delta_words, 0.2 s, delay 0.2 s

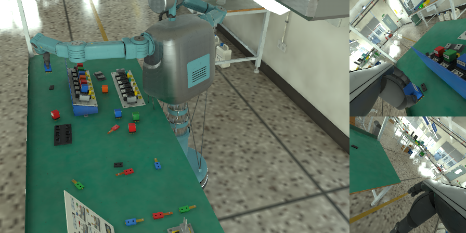R -33 917 2330, 0 100 0, -71 0 71, 96, tips 15 -11 123, 21 104 124, 4 105 125. L -708 989 1828, 0 100 0, 31 0 -95, 24, tips 15 -26 124, 21 -66 125, 4 -66 125. Base. Camera 1993, 2 59 81, 100 -3 0

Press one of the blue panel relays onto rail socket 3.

R right 0t499499500m500501500 L right 60 up 75 away 63 cw 4 close 15t501480494i500514496m500507498 B500500500
